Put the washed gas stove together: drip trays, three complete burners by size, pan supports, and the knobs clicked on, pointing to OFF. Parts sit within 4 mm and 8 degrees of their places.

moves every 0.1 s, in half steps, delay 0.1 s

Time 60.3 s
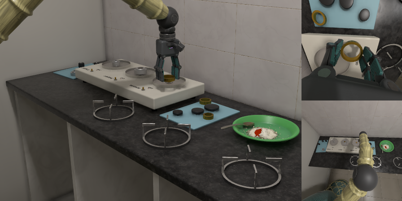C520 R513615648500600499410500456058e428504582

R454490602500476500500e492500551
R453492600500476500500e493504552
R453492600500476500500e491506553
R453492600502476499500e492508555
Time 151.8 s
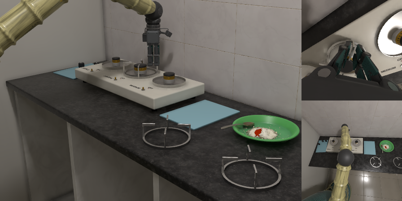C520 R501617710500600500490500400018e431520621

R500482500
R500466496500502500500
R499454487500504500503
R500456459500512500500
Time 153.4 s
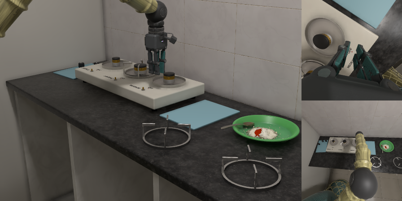C520 R504611648500600500435500424021e423498579

R504514390498530501500
R503514392498530501500e487490450
R505516391498532501500e487492450
R506516393497532499500e486492455
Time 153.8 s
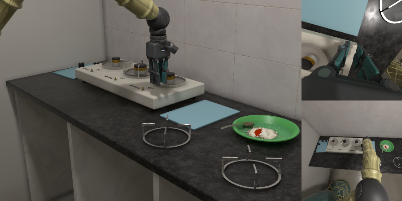C520 R505614627500600501421500439021e419495566

R506516393497530499500
R505514391498530501500
R503516392498532501500
R505516391499532498500e488496463
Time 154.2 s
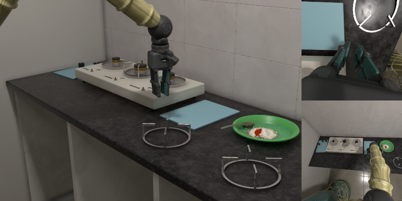C520 R506618601500600501408500462021e417494556

R505516391499532498500e488494479
R503516392498530501500e489488518
R504514394498530501500e494488533
R506512402497530499500e498492533
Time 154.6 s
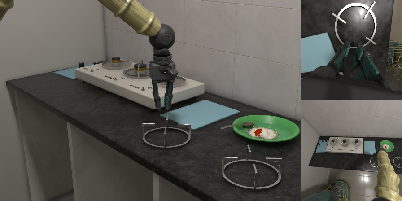C520 R507622577500600501401500485021e414492552

R504512406497528499500e503500517
R502512423498522501500e505502513
R501508442500516500500e508502518
R502504462499510498500
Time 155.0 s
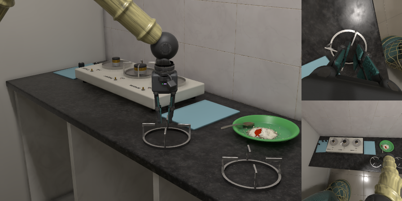C520 R508625557500600501400500505021e414492556

R502500478497506499500
R499500489
R499500498500502500500
hold
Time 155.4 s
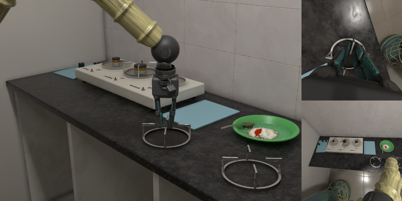C520 R508626551500600500401500510021e415492558

hold
hold
R500498500
R500508500
R497522499
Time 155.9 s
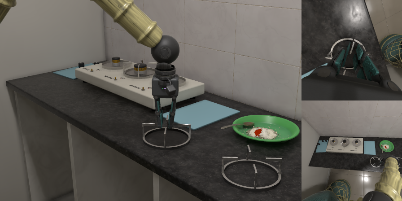C520 R509626551500600501401500511021e415492557

R496534500
R498536501500498500500
R498528501
hold
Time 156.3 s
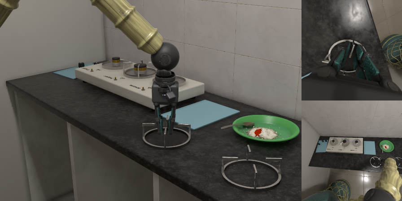C520 R508632551500600501401500510021e418495557

hold
R498498501
hold
R500500500500500500479
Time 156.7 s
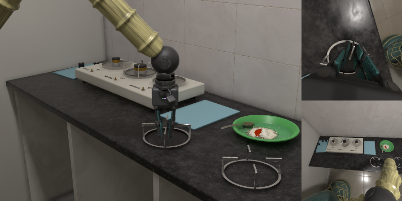C520 R508634551500600501401500510021e419495557

hold
hold
hold
hold
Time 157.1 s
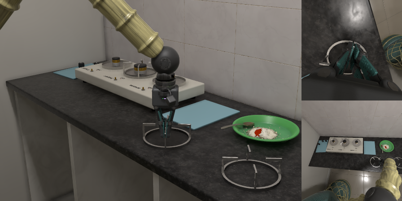C520 R508634551500600501401500510005e419495557

hold
R498486501
R499468503
R498450522e475480509
R499434551e473474525
